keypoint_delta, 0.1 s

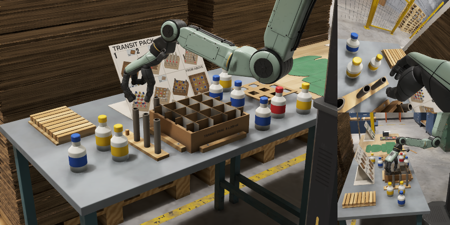R -112 613 1569, 0 100 0, -95 0 31, 35, tips 19 29 148, 31 83 150, 8 83 150, -13 48 80. Base. Camera 780, -1 39 92, 100 2 0

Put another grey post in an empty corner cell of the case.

R490507482494501501503500500t500500500i500499500m500500500r500500499 B500500500
